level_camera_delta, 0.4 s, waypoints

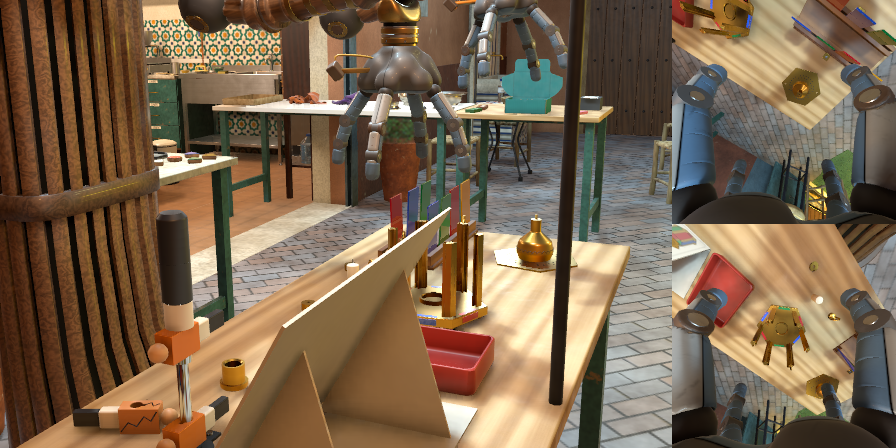R 100 200 1225, 0 100 0, 44 0 90, 195, tips 0 -110 179, 109 0 179, 0 109 179, -109 0 179. L 348 79 1539, 9 98 -20, -76 20 61, 195, tips 0 110 179, 110 0 179, 0 -110 179, -110 0 179. Base. Camera 474, 0 24 97, 100 2 0

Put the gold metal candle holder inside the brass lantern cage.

R509498500499503497500t500500500m500500500 L441549589522495511500 B500500500
